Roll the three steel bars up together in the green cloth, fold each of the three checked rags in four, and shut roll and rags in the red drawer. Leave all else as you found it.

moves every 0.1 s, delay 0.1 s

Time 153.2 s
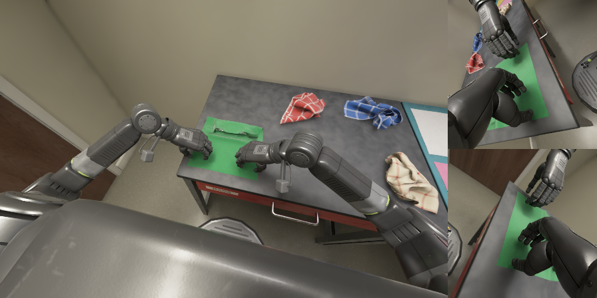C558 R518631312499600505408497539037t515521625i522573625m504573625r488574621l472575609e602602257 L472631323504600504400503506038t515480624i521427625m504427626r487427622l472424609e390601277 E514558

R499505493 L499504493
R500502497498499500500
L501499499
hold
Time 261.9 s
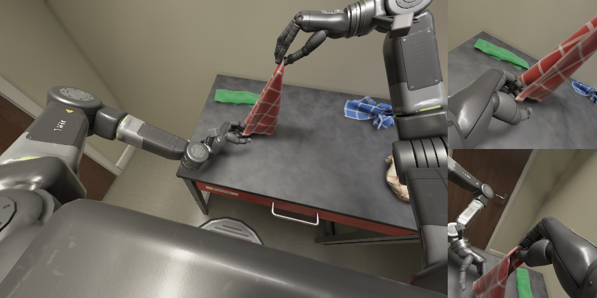C558 R532558352447585497418450529000t514538625i517550625m504550627r487547622l472549609e597571288 L517623341591540512513499401030t515476625i521431625m504431626r487431622l472428609e409570319 E514558

L500499502t500495500i500505500m500505500
L500499502t500495499i500502500m500502500r500505500l500505500
L500499502t499501500m500501500r500502500l500502500
L500499502t499497500i500505500m500505500r500505500l500505500
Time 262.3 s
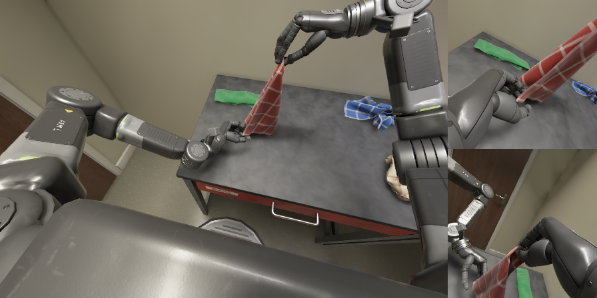C558 R532558352447585497418450529000t514538625i517550625m504550627r487547622l472549609e597571288 L517623342591540512513499401020t516470624i521435625m504435625r487436622l472433609e409570319 E514558

L500499502i500505500
L500499502i500505500m500505500r500505500l501505500
L499498502t500496500i500505500m500505500
L499498502t500496500i500505500m500505500r500505500l500505500
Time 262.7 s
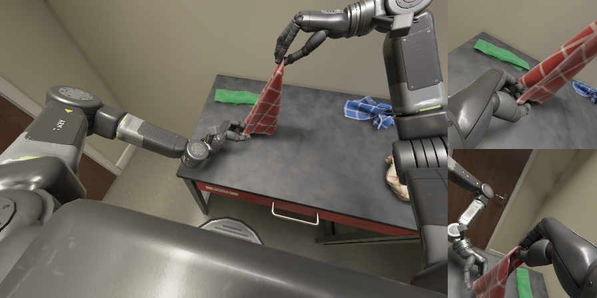C558 R532558352447585497418450529000t514538625i517550625m504550627r487547622l472549609e597571288 L517623343591540512513499401013t515467624i521439625m504439625r487441622l472438609e409570319 E514558

L499499502t500496500i500505500m500505500r500505500l500505500
Lt500496500i500505500m500505500r500506500l500505500
L500499501t500496500i500505500m500505500l500504500
Lt500496500i500506500m500505500r500506500l500505500
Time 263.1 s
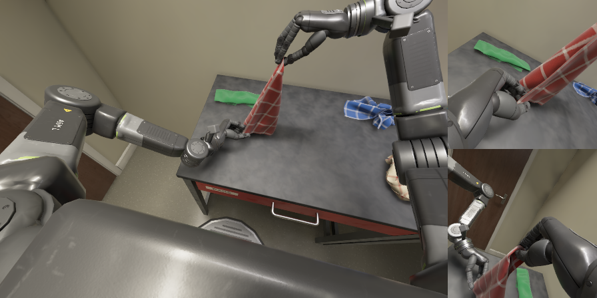C558 R532558352447585497418450529000t514538625i517550625m504550627r487547622l472549609e597571288 L517623344591540512513499401003t515463624i521445626m504445626r487446622l472444609e408570319 E514558

Lt500496500i500506499m500506500r500505500l500505500
Lt500494500i500506498m500506499l500504500
Li500505499m500503499
Lt501488496i499508497m500504497
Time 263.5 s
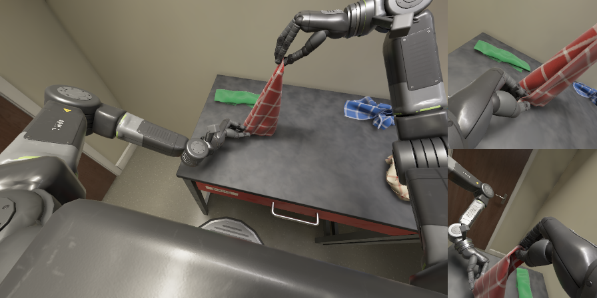C558 R532558352447585497418450529000t514538625i517550625m504550627r487547622l472549609e597571288 L517623345591540512513499401000t514463626i522448626m504450627r487452622l472450609e408570319 E514558

Lt502480492i498512495m501506496
Lt503475490i498515494m501508496
hold
hold
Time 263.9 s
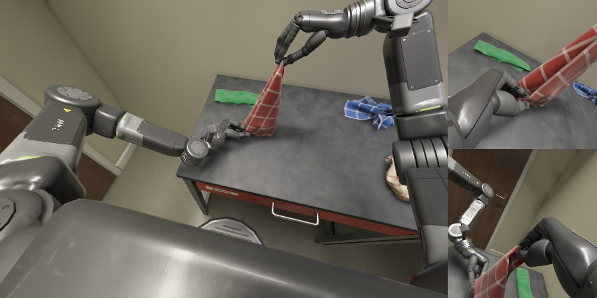C558 R532558352447585497418450529000t514538625i517550625m504550627r487547622l472549609e597571288 L517623345591540512513499401000t514460625i523449626m504450626r487453622l472451609e408570319 E514558

Li495511495
hold
Li495511495
hold
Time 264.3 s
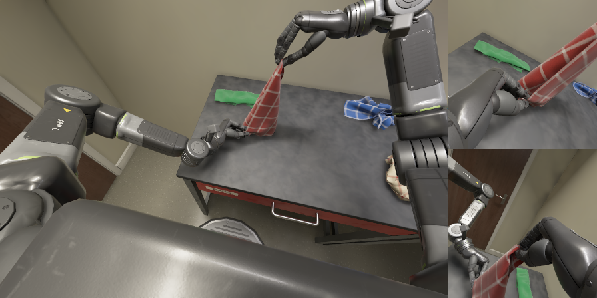C558 R532558352447585497418450529000t514538625i517550625m504550627r487547622l472549609e597571288 L517623345591540512513499401000t513458624i522450625m504450626r487453622l472451609e408570319 E514558

hold
Li499513494
hold
L498498500
R501498499499502500500 L494495502500502501500i497513495
R503498499499505500500e507499495 L488491505500505500500e486485497
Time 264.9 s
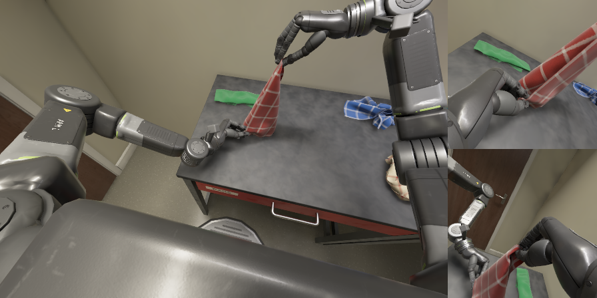C558 R532558352447585497418450529000t514538625i517550625m504550627r487547622l472549609e597571288 L517623345591540512513499401000t513458624i523450625m504450626r487453622l472451609e408570319 E514558

R505498499499509500500 L482487509501509500500
R505498499499511501500 L478484511500511500500
R505498499499511501500 L476481513500511500500
R505497499499511501500 L477480513500511500500
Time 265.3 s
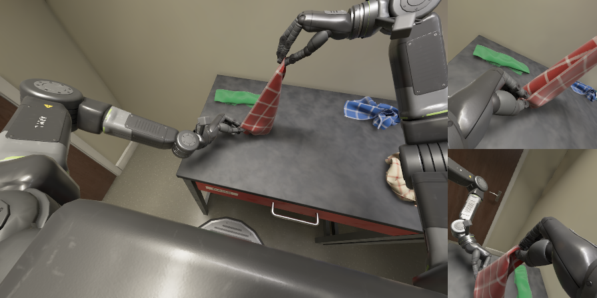C558 R534558353447585501421450537000t514538625i517550625m504550627r487547622l472549609e600572285 L511619347591541503504500400000t513458625i523451625m504450626r487453622l472451609e401563317 E514558

R506497499499511501500 L478480512501511500500
R506498499498512501500 L478479512502512501500
R507498499498511501500t503523491 L478478512502512501500
R506497499498511501500 L479477512503511502500
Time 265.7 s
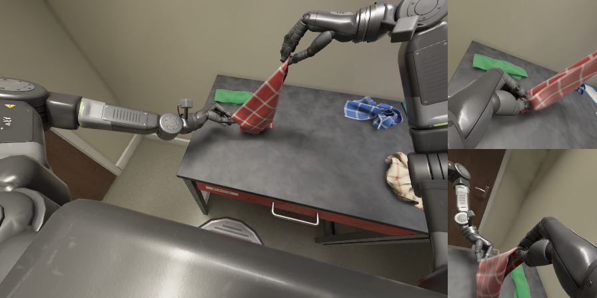C558 R536558353446584507428450549000t514538625i517550625m504550627r487547622l472549609e604573281 L502612352591541490489500401000t513458625i523451625m504449626r487453622l472451609e391558311 E514558

R506497499499510501500 L480478511503510502500
R505498499499510501500 L481478511503509502500
R506498499498510501500 L481478511502510502500
R506497499498511501500 L482476511503510502500
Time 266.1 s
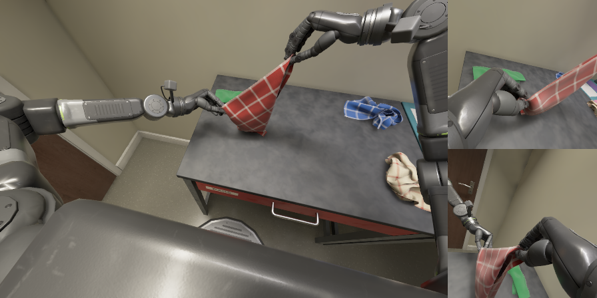C558 R538557353447584512436451559000t514538625i517550625m504550627r487547622l472549609e607574278 L495604356588544479476503403000t513458624i523451625m504449627r487453622l472451609e384563302 E514558

R506497499498511501500 L485474511504510501500
R506498499499511501500 L488474509505510502500
R506498499498510501500 L491474507506507503500
R506498499499510501500 L492474506508504505500e497485502
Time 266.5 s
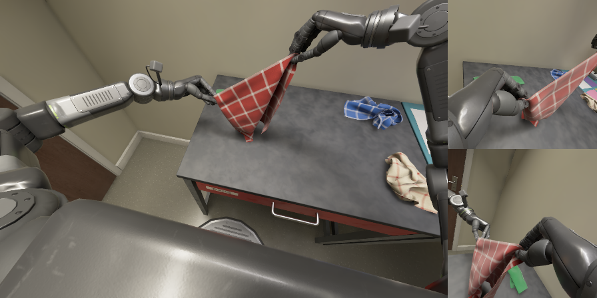C558 R540556354448583518446452569000t514538625i517550625m504550627r487547622l472549609e610574275 L488595360583547470463507407000t513458624i523451625m504449627r487453622l472451609e382567299 E514558

R506498499499510501500 L492475506510501507500e496480502
R505498498499510502500 L493475506511500507500
R506498498498510502500 L494476506511500507500
R506498499499510502500e507497493 L495475505511500507500
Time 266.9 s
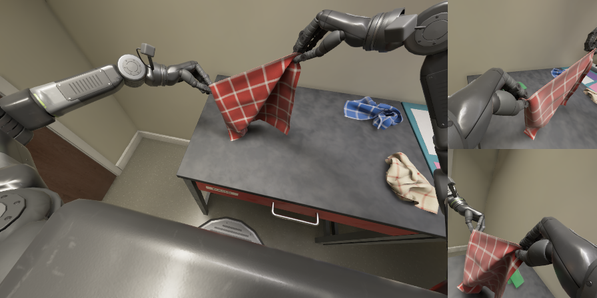C558 R542556354449583523456452576000t514538625i517550625m504550627r487547622l472549609e613574272 L485587363578557474459514410000t513458624i523451625m504449627r487453622l472451609e381561300 E514558

R505498499499510501500 L497476505511500507500
R505498499499510501500 L498475504511500507500
R505498499499510501500 L499476504511500507500
R505498499499510502500 L500475503511499507500
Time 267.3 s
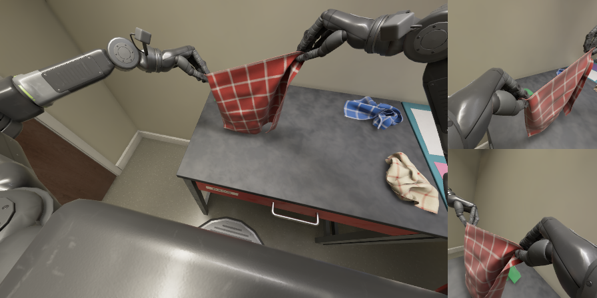C558 R544556354451582528468453582000t515539625i517550625m504550627r487547622l472549609e615572270 L483579366572567482458523412000t513458624i523451625m504449627r487453622l472451609e380556300 E514558

R505499498499510502500 L502476502511498506500
R505498498500510502500 L503475501511496505500
R506498498500510501500 L503476501510496505500
R505498498500509501500 L503476501510495505500
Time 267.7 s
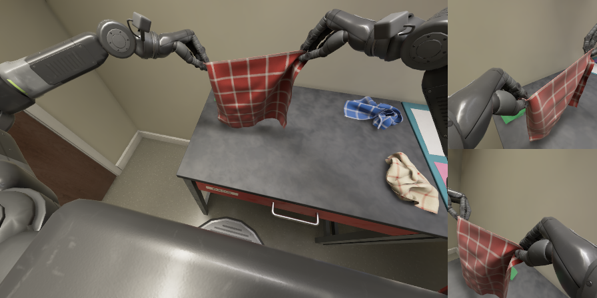C558 R546555354453582533480453586000t515539625i517550625m504550627r487547622l472549609e616573269 L483570367567574494457531415000t513458624i523451625m504449627r487453622l472451609e380552300 E514558

R505499498500509501500 L503476501511495505500
R505499499500510502500 L504476501511495505500e501489502
R505498498500510502500 L503478501510495505500
R504498498500509502500 L504479500509496504500
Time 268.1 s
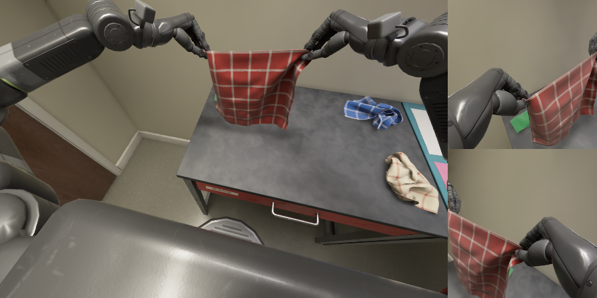C558 R548555355456581539492453588000t515539625i517550625m504550627r487547622l472549609e616573268 L484562369561578508460540417000t513458624i523451625m504449626r487453622l472451609e381548301 E514558

R503498498500506501500 L503484499507497504500
R502499499500505500500 L503487499506498502500
L501493499
R500499499500501500500
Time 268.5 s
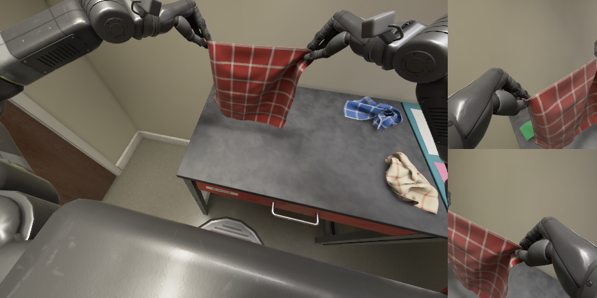C558 R549555355459580543501453588000t515539625i517550625m504550627r487547622l472549609e616574268 L485556370557580519462546420000t513458624i523451625m504449626r487453622l472451609e381546302 E514558

R500499498 L500498499
hold
R501499498 L500498499500500501500
hold
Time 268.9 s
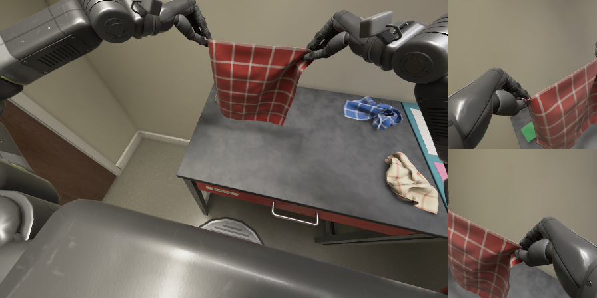C558 R549555355459580543502453588000t515539625i517550625m504550627r487547622l472549609e616574268 L485555370557580520462547420000t513458624i523451625m504449626r487453622l472451609e382546302 E514558

hold
hold
hold
hold
